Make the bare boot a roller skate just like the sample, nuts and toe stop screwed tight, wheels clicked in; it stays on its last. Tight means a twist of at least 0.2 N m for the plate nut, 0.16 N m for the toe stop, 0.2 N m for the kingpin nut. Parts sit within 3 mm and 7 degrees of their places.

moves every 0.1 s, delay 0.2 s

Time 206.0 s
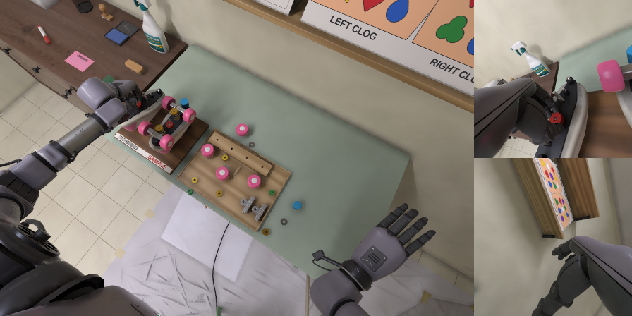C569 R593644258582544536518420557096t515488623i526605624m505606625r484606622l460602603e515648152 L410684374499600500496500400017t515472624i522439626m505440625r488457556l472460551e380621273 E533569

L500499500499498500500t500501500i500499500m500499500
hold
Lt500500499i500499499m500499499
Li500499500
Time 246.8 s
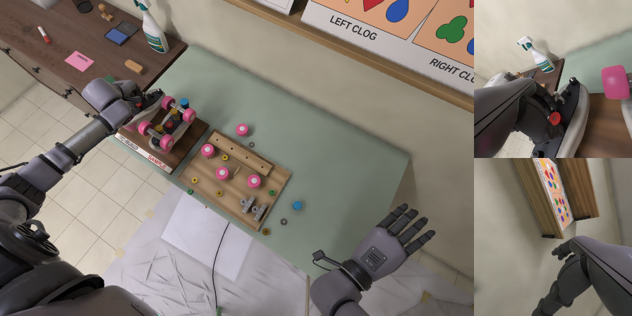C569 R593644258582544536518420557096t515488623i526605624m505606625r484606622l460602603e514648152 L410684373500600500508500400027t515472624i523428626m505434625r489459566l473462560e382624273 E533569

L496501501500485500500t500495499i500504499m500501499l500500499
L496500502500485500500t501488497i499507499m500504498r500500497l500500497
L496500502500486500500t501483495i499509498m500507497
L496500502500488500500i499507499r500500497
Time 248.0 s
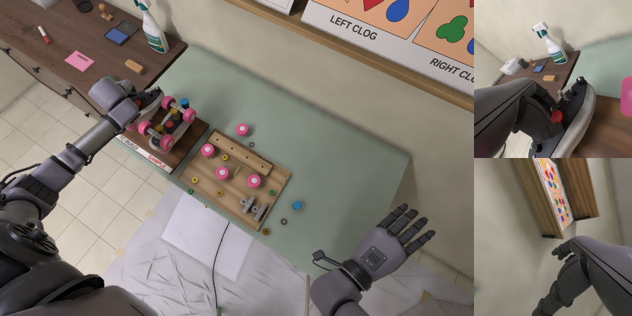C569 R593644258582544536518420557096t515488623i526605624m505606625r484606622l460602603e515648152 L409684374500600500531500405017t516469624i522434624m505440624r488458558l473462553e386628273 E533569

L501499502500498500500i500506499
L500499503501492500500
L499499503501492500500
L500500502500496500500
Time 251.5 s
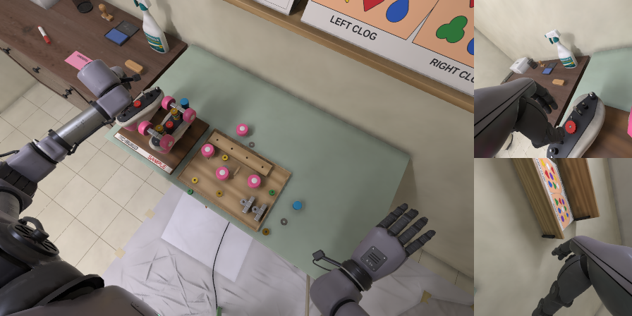C569 R593644258582544536518420557096t515488623i526605624m505606625r484606622l460602603e515648152 L408667374499600501539501408035t515478624i523429625m505428625r489460566l473463560e379617278 E533569

hold
hold
B499496496
B497485486
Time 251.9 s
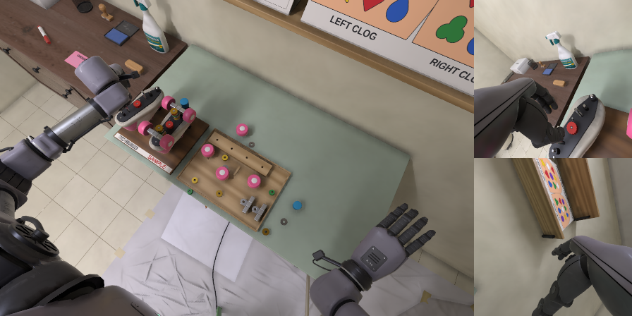C569 R594644258582544536518420557096t515488623i526605624m505606625r484606622l460602603e515648152 L408666375499600501539501408035t515478624i523429625m505428625r489460566l473463560e378617278 E533569

B494471473
B490458461
B488449453
B487446450
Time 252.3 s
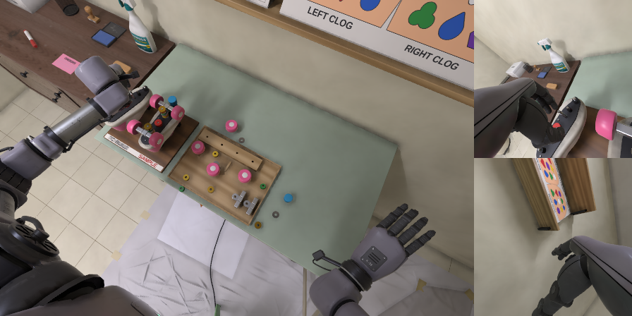C568 R599641256583544534520420556096t515488623i526605624m505606625r484606622l460602603e517645151 L417663377500600501536501407035t515478624i523429625m505428625r489460566l473463560e385614281 E533569

B487446450
B489454457
B492465468
B495479480
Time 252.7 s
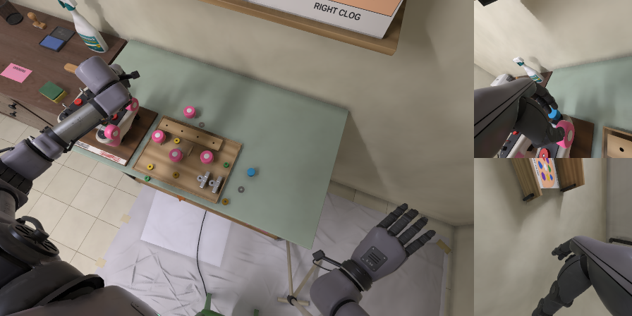C569 R603639258582544536518420557096t515488623i526605624m505606625r484606622l460602603e524643151 L418662373500600500539500408035t515478624i523429625m505428625r489460566l473463560e388612277 E533569

hold
hold
hold
hold
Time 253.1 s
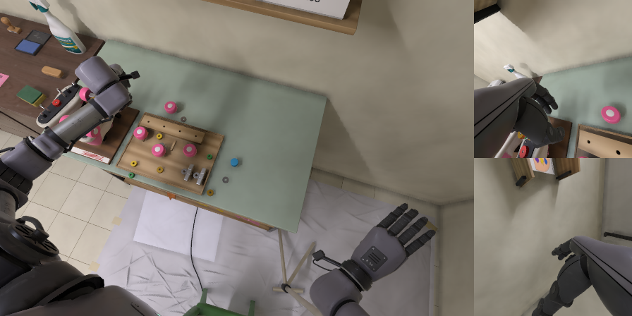C569 R593642258582544537518420557096t515488623i526605624m505606625r484606622l460602603e515647150 L407665373499600501540501408035t515478624i523429625m505428625r489460566l473462560e378615276 E533569

hold
hold
L506502497500503500500t500502500i500498500m500499500
L513506493500506500500t500504500i500496500m500496500
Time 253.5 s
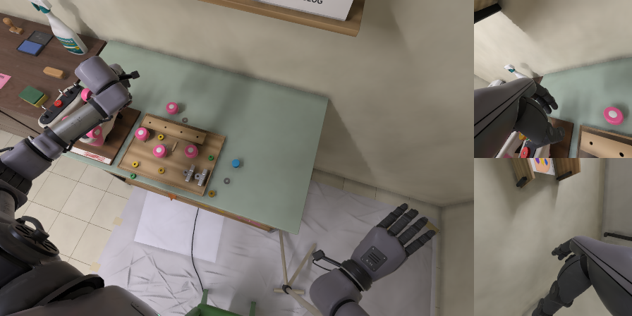C568 R587641265582544537518420557096t515488623i526605624m505606625r484606622l460602603e509645158 L401663380499600501540501408035t515478624i523429625m505428625r489460566l473463560e372614283 E533569

L522510488500510500500
L530512484500514500500
L538516480500518500500i500499500
L544519477500520500500
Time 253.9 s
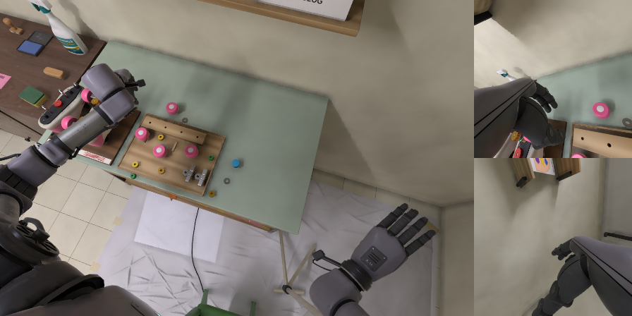C568 R588641265582544537518420557096t515488623i526605624m505606625r484606622l460602603e509645158 L411667375499600501526501403042t515482624i523425625m505424625r489460566l473463560e375619279 E533569

L547520476500521499500
L548520475499523499500
L548520475499523500500
L548520475500522500500
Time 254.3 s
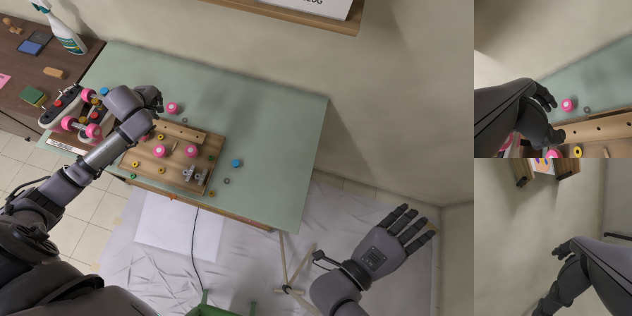C568 R588641265582544537518420557096t515488623i526605624m505606625r484606622l460602603e509645158 L431676364500600500493500400043t515482624i523424625m505424625r489460566l473463560e386633270 E533569

L549521475500523499500
L549521474500523499500
L549520474500523500500
L548520475500522500500
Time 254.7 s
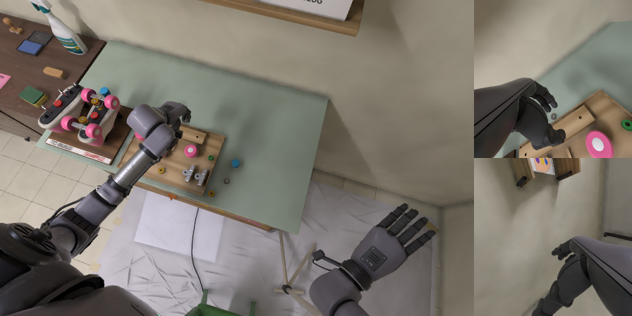C568 R587641265582544537518420557096t515488623i526605624m505606625r484606622l460602603e509645158 L452685353500600501460500408043t515482624i523424625m505424625r489460566l473463560e403645260 E533569

L548520475499523499500
L547520475499523499500
L547519476500522500500
L545519477500520500500
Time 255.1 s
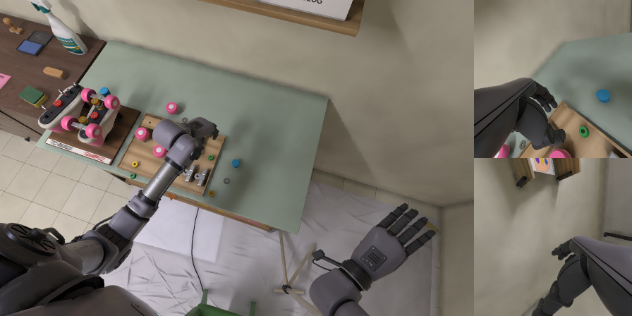C568 R587641265582544537518420557096t515488623i526605624m505606625r484606622l460602603e509645158 L474694342500600500431500428043t515482624i523424625m505424625r489460566l473463560e422650253 E533569

L539516479500518500500
L530512484500515500500
L521509489500511500500
L514506493499506499500
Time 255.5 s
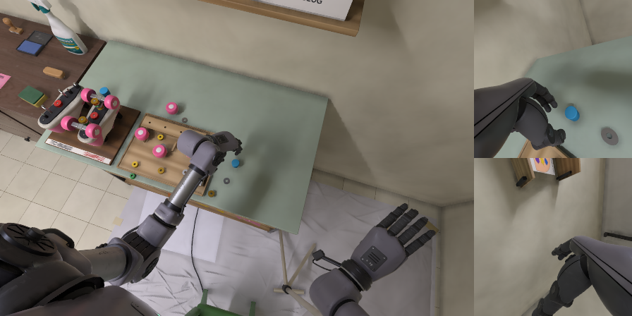C568 R587641265582544537518420557096t515488623i526605624m505606625r484606622l460602603e509645158 L491701333499600500414500450043t515482624i523424625m505424625r489460566l473463560e437651249 E533569

L507503496499503499500
L502501499500501500500
hold
hold
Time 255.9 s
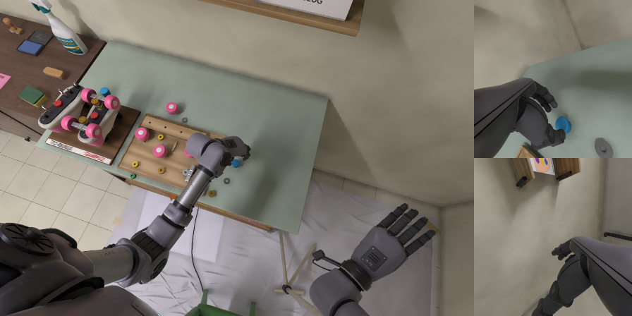C568 R588641265582544537518420557096t515488623i526605624m505606625r484606622l460602603e509645158 L495702331500600500411500455043t515482624i523424625m505424625r489460566l473463560e440651249 E533569

hold
hold
L499500500
L498500500
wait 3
